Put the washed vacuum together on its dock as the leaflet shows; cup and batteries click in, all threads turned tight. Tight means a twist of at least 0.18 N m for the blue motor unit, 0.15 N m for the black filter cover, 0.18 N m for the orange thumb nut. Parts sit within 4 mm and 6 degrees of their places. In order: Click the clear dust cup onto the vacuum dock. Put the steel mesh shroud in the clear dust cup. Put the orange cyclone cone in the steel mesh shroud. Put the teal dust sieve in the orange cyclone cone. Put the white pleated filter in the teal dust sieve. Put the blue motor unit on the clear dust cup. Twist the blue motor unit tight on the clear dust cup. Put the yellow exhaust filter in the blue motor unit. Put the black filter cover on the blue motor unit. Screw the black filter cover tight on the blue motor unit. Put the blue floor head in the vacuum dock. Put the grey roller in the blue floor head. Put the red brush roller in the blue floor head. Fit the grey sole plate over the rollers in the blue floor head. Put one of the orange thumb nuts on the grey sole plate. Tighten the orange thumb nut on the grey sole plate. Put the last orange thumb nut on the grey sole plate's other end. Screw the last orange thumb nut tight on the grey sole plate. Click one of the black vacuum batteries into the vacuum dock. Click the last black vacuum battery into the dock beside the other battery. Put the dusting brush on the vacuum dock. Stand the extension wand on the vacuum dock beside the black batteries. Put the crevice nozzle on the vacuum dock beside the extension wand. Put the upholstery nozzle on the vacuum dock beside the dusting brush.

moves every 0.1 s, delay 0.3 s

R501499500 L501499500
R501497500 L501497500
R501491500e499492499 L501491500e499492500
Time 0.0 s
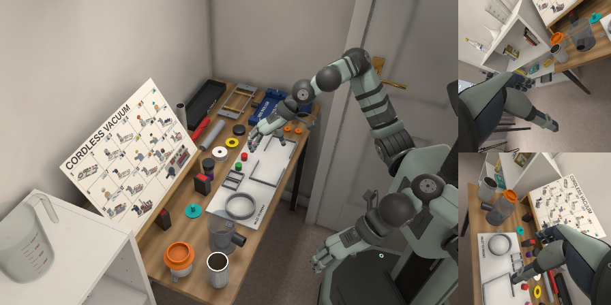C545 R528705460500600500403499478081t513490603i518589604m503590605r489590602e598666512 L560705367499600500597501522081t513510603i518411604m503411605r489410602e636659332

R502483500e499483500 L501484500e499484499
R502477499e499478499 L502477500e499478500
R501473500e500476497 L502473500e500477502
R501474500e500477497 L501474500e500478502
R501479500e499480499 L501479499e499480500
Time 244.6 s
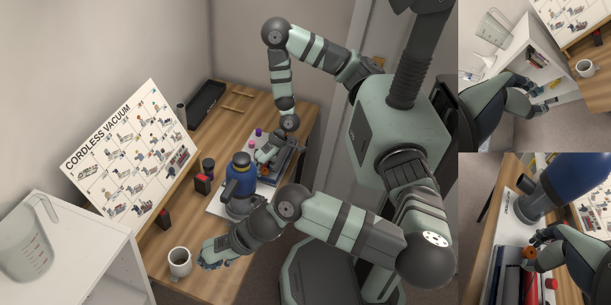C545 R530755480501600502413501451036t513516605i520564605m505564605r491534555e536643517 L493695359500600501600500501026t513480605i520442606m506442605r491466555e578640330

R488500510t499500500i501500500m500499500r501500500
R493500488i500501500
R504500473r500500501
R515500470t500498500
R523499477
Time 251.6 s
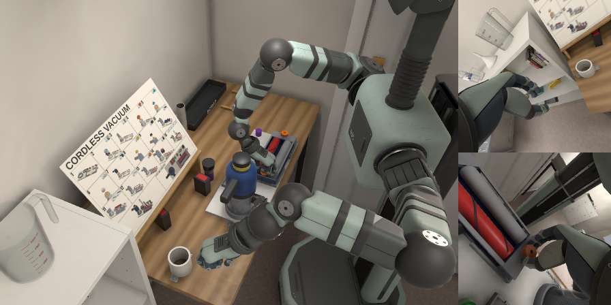C545 R530755481498600500594501467023t513521605i520556606m505558605r492534556e533644489 L493695359500600501600500501026t513480605i520442606m506442605r491466555e578640330

R501500501500502500500t502524491
R501499500500508500500t503524491i498486495m499488495r500500498
R501499500500516500500r500500498
R501499501500525501500r500500498
R501499501500532501500
R501499501499529500500r500500498
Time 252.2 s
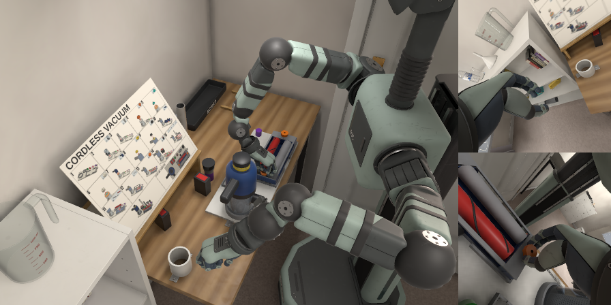C545 R530756481499600500592501462019t512524604i520555605m504556605r492534553e533644491 L493695359500600501600500501026t513480605i520442606m506442605r491466555e578640330

R501499500499521500500
R501499500500511500500
Rr500501498
hold
hold
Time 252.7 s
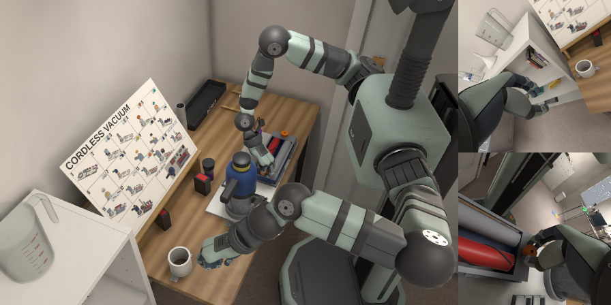C545 R530756481499600500567501426019t512524604i520555605m504556605r492534550e534643505 L493695359500600501600500501026t513480605i520442606m506442605r491466555e578640329

hold
Rt503524491r500501499
hold
hold
hold
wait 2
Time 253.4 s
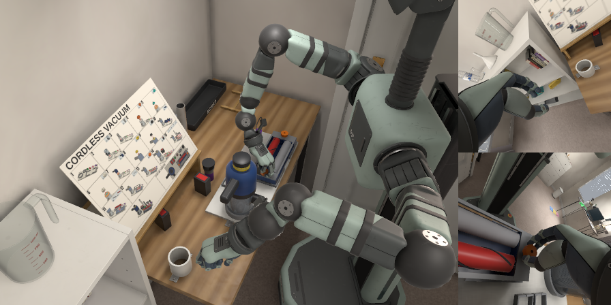C545 R530756481499600501562501422019t512524604i520555605m504556605r492536547e534642506 L493695359500600501600500501026t513480605i520442606m506442605r491466555e578640329

hold
hold
hold
hold
hold
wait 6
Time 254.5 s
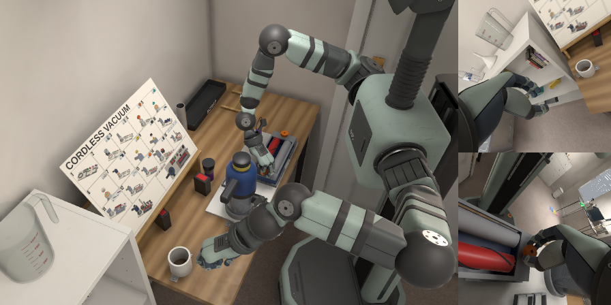C545 R530756481499600501562501422019t512524604i520555605m504556605r492536547e534642506 L493695359500600501600500501026t513480605i520442606m506442605r491466555e578640329

hold
hold
hold
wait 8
R502499500500509500500
R502499500500519500500
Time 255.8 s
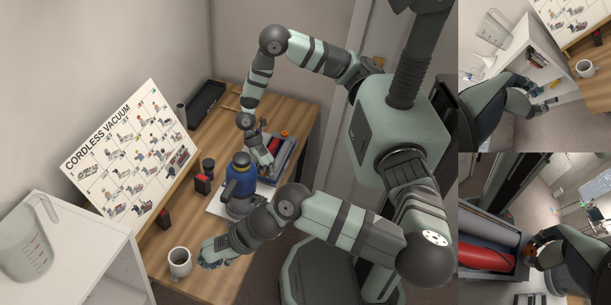C545 R530756481499600501562501422019t512524604i520555605m504556605r492536547e534642506 L493695359500600501600500501026t513480605i520442606m506442605r491466555e578640329

R501499500500530500500
R501499500500538501500
R501499500500541501500i497485495m501489496
R501499500500540500500
R501499500501533500500
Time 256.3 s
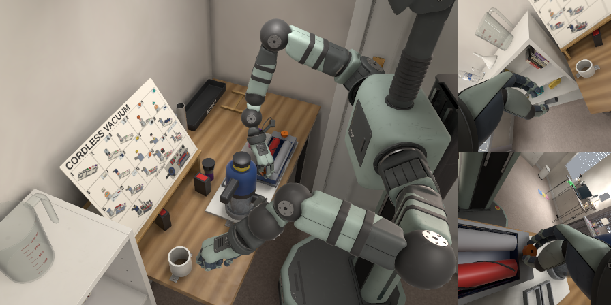C545 R530756481499600501539501408019t512524604i520555605m504556605r492536547e535642512 L493695359500600501600500501026t513480605i520442606m506442605r491466555e578640329

R501499500501524500500
R500499500500513500500t505521493i498487496m500490496
Rt506518494i499489497m500491497
R501499501t507521493i499488496m499490496
Rt507524492i498487496m499489496
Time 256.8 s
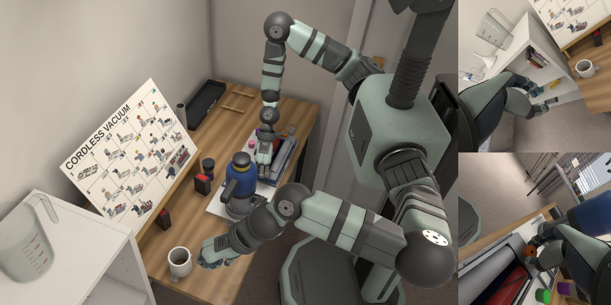C545 R530756481500600502473502404019t509523604i519554605m506556605r492536547e538641523 L493695359500600501600500501026t513480605i520442606m506442605r491466555e578640329

R501499501500502500500t507525491i498486495
R501499500500510500500
R501499500500521500500
R501499500500533500500
R501499501501541500500t508525490i497486495m499488495
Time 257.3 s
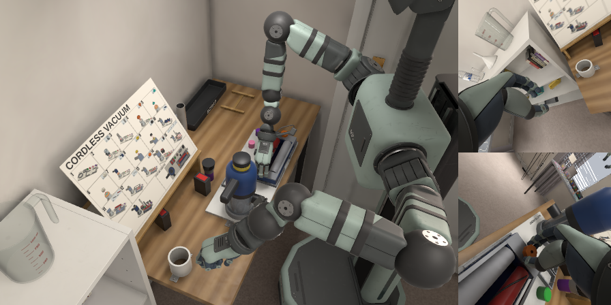C545 R530756481500600502469502405020t510523604i520554605m506556605r492536547e538642523 L493695359500600501600500501026t513480605i520442606m506442605r491466555e578640330

R501499501501538500500e495504492
R500499501500528501500t511525491
R500498501500515501500
hold
Rt513525490
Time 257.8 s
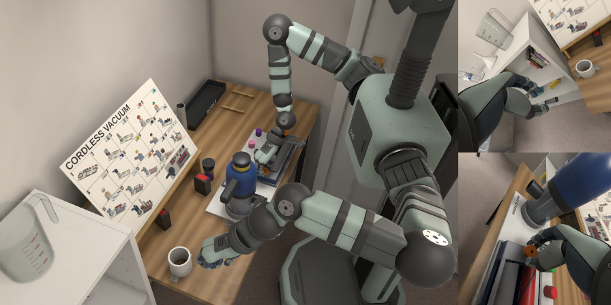C545 R530756481501600502420502440019t508524604i520554605m505556605r492536547e537643523 L493695359500600501600500501026t513480605i520442606m506442605r491466555e578640329

hold
Rt511520494i498490497m500491497
Rt504507499i499496499m500497499
Rt499500500i500501500m500501500
Rt499500500
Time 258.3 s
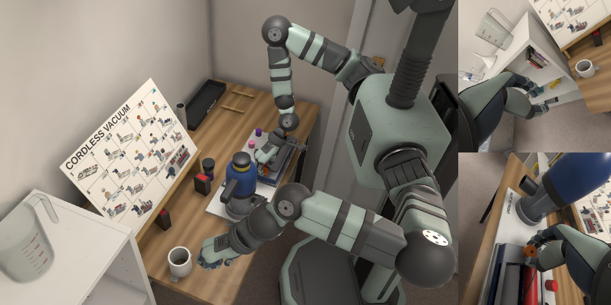C545 R530755481501600501415502447019t508523604i520553605m505556605r492536547e537644521 L493695359500600501600500501026t513480605i520442606m506442605r491466555e578640329

Rt500500499i500501500m500501500
Rt501500500i500501500m500501500
Rt501497500i500503500m500503500
R501500500t502493500i499507500m500507500r500499502
Rt504490500i499510500m500510500r500499504
Rt504493500r500499504
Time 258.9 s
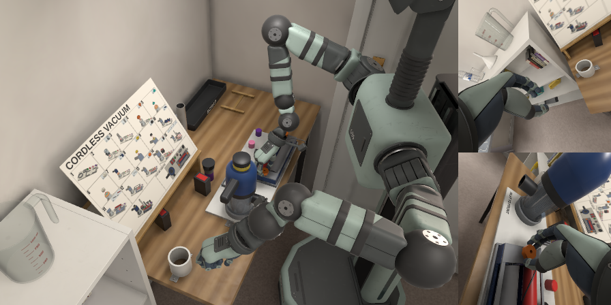C545 R530755481501600501415501447023t507521604i521556606m506558605r492536547e537643521 L493695359500600501600500501026t513480605i520442606m506442605r491466555e578640329

Rm500504500r500499505
Rm499500500r500499504
R501500501500499500500t501500500m500499500r500499504
R502500501500490499500
R502500502500479498500r500500501
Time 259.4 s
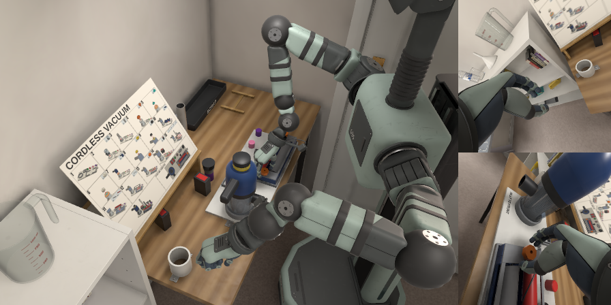C545 R530755481501600502415502447042t512512604i520566606m506568605r492534552e536643521 L493695359500600501600500501026t513480605i520442606m506442605r491466555e578640329

R501499502500467499500
R500499501500457500500
R501499500500453500500
R501499500500452500500
R501500500499452500500
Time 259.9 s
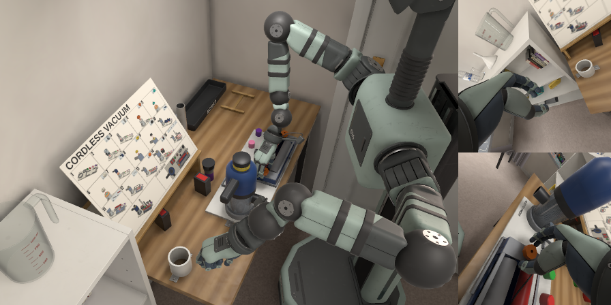C545 R530755481502600503441503419042t512512604i520566606m506567605r492534555e538642525 L493695359500600501600500501026t513480605i520442606m506442605r491466555e578640329

R502500501499454499500
R502499501500463499500
R502499500500474500500t500502500i500498500m500498500
R502500500500486500500t500505500i500495500m500495500
Ri500495500
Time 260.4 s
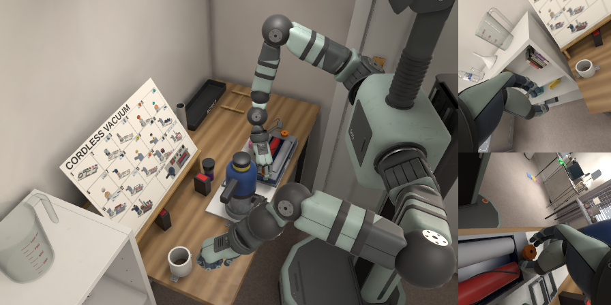C545 R530755481499600503525503403042t512512604i520566606m506567605r492534555e536641517 L492695359500600501600500501026t513480605i520442606m506442605r491466555e578640329

Rt500504500i500494500m500495500
Rt500504500i500494500m500495500
Ri500494500m500495500
Rt500504500i500494500m500495500
Rt500504500i500494500m500495500
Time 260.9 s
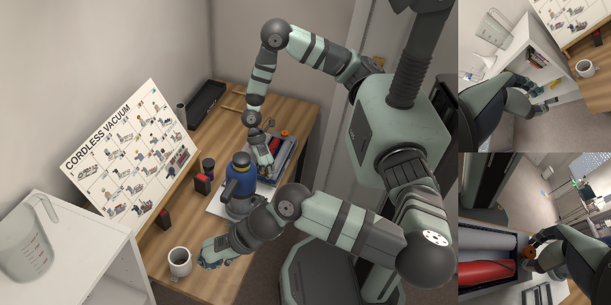C545 R530755481498600503542504409031t512517604i520560606m506561605r492534555e535641511 L493695359500600501600500501026t513480605i520442606m506442605r491466555e578640329

Rt500504500i500494500m500495500
Rt501500500i500498499m500499500
Rt501509498i499494498m500496498r500500499
Rt502519494i498491496m499492496r500500498
R501500502500501500500t502526491i498487495m499489495r500500497
R501499501500507500500
R501499501500516500500i498487495m500488495r500500498
